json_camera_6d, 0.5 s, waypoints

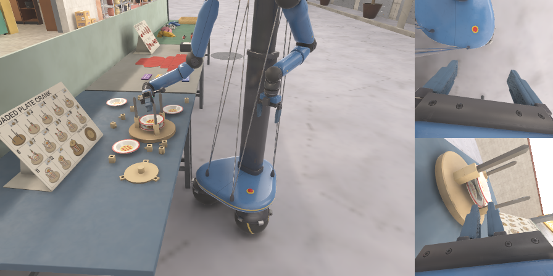R -309 -161 1480, 18 59 -79, -16 -77 -61, 17. L 308 -106 1426, -1 87 50, 73 35 -58, 94. Base. Camera 681, 1 -87 -50
{"right": {"position": [-0.309, -0.161, 1.480], "rotation": [0.971, -0.236, 0.042, -0.162, -0.774, -0.612], "gripper": 0.017}, "left": {"position": [0.308, -0.106, 1.426], "rotation": [0.679, -0.361, 0.640, 0.734, 0.348, -0.583], "gripper": 0.094}, "base": [0.000, 0.000, 0.000]}

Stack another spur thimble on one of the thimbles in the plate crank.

{"right": {"position": [-0.368, -0.214, 1.523], "rotation": [0.717, -0.431, -0.549, -0.687, -0.300, -0.662], "gripper": 0.035}, "left": {"position": [0.308, -0.106, 1.426], "rotation": [0.679, -0.360, 0.640, 0.734, 0.348, -0.583], "gripper": 0.094}, "base": [0.000, 0.000, 0.000]}
